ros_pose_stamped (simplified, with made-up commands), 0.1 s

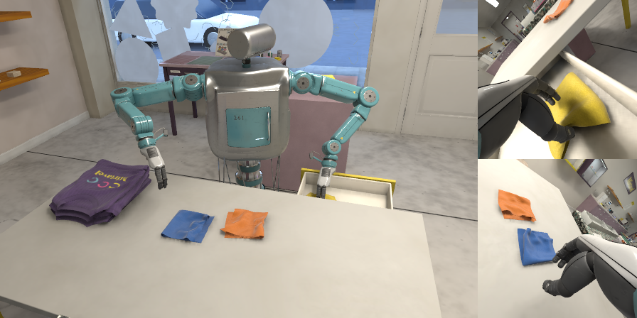R 471 -351 937, 0 0 -100, 91 41 0, 40, tips 15 19 124, 22 74 125, 4 74 125. L 336 302 731, 1 0 -100, -93 36 -1, 61, tips 15 -9 124, 21 -85 125, 4 -85 125. Base. Camera 1570 -64 1618, -88 1 -48, 3 100 -4
right_pose: {position: {x: 0.4711, y: -0.3508, z: 0.9369}, orientation: {x: -0.544, y: -0.839, z: 0.000, w: 0.001}}
right_gripper: {position: 0.0398}
right_thumb: {thumb_x: 0.0154, thumb_y: 0.0194, thumb_z: 0.1239}
right_index: {index_x: 0.0216, index_y: 0.0744, index_z: 0.1251}
right_middle: {middle_x: 0.0039, middle_y: 0.0741, middle_z: 0.1253}
left_pose: {position: {x: 0.3361, y: 0.3020, z: 0.7314}, orientation: {x: -0.566, y: 0.824, z: -0.003, w: 0.004}}
left_gripper: {position: 0.0611}
left_thumb: {thumb_x: 0.0149, thumb_y: -0.0089, thumb_z: 0.1240}
left_index: {index_x: 0.0213, index_y: -0.0849, index_z: 0.1252}
left_middle: {middle_x: 0.0036, middle_y: -0.0851, middle_z: 0.1251}
base: {forward: 0.0000, left: 0.0000, turn_left: 0.000}

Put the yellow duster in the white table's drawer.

right_pose: {position: {x: 0.4715, y: -0.3507, z: 0.9371}, orientation: {x: -0.544, y: -0.839, z: 0.000, w: 0.001}}
right_gripper: {position: 0.0400}
right_thumb: {thumb_x: 0.0156, thumb_y: 0.0191, thumb_z: 0.1239}
right_index: {index_x: 0.0215, index_y: 0.0741, index_z: 0.1251}
right_middle: {middle_x: 0.0039, middle_y: 0.0733, middle_z: 0.1252}
left_pose: {position: {x: 0.3472, y: 0.3000, z: 0.7324}, orientation: {x: -0.566, y: 0.824, z: -0.003, w: 0.003}}
left_gripper: {position: 0.0614}
left_thumb: {thumb_x: 0.0151, thumb_y: -0.0086, thumb_z: 0.1240}
left_index: {index_x: 0.0213, index_y: -0.0852, index_z: 0.1252}
left_middle: {middle_x: 0.0037, middle_y: -0.0853, middle_z: 0.1251}
